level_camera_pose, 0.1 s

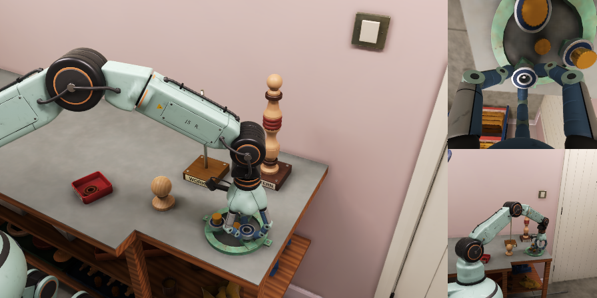R 40 724 689, 0 100 0, 81 0 59, 34, tips 0 -22 145, 23 14 146, -22 13 146. Base. Camera 1496, -1 57 82, 100 2 0
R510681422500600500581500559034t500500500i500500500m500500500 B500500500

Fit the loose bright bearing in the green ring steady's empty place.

R510682422500600500581500559019t500528484i461479472m537479473
